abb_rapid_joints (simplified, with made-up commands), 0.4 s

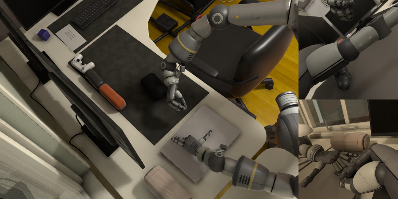R joints 112 26 -140 51 -155 -66 -67, 690 -104 113, -56 61 -56, 67 73 12, 0, tips 12 35 104, 18 42 106, 3 41 105, -10 42 102, -23 44 92. L joints 51 21 -38 81 74 -27 -49, 701 17 15, 33 -39 -86, -54 67 -51, 0, tips 104 -16 34, 15 -24 77, 5 -31 81, -14 -91 103, -35 -102 73. Torso joints 139. Camera 686 522 1252, 11 -52 -85, -98 8 -18
T_ROB_R: MoveAbsJ [112.5,25.6,-139.6,51.5,-154.8,-66.5,-67.1], v10, fine, tool0;
T_ROB_R: g_MoveTo 0.0;
T_ROB_R: Set_thumb [12.3,34.8,104.3];
T_ROB_R: Set_index [18.0,42.5,105.6];
T_ROB_R: Set_middle [3.1,40.8,105.2];
T_ROB_R: Set_ring [-10.4,41.7,101.8];
T_ROB_R: Set_little [-23.1,43.7,91.8];
T_ROB_L: MoveAbsJ [50.6,21.4,-37.8,80.9,73.7,-26.7,-49.4], v10, fine, tool0;
T_ROB_L: g_MoveTo 0.0;
T_ROB_L: Set_thumb [103.6,-15.8,34.4];
T_ROB_L: Set_index [14.8,-23.5,76.7];
T_ROB_L: Set_middle [4.5,-31.0,80.6];
T_ROB_L: Set_ring [-14.2,-91.3,102.7];
T_ROB_L: Set_little [-34.7,-102.0,73.2];
Set_torso [139.4];

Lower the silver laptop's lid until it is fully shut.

T_ROB_R: MoveAbsJ [112.5,25.5,-139.6,51.1,-154.8,-66.6,-66.9], v20, fine, tool0;
T_ROB_R: Set_thumb [13.1,38.8,103.1];
T_ROB_R: Set_index [17.6,39.9,105.1];
T_ROB_R: Set_middle [3.3,41.0,104.8];
T_ROB_R: Set_ring [-10.5,41.8,101.9];
T_ROB_R: Set_little [-23.4,43.6,91.8];
T_ROB_L: MoveAbsJ [50.1,20.6,-38.1,77.4,78.7,-25.9,-55.7], v60, fine, tool0;
T_ROB_L: Set_thumb [103.9,-15.8,34.4];
T_ROB_L: Set_index [17.9,-28.7,84.6];
T_ROB_L: Set_middle [5.9,-23.5,78.6];
T_ROB_L: Set_ring [-14.3,-91.2,102.8];
T_ROB_L: Set_little [-34.9,-102.1,73.2];
Set_torso [138.0];
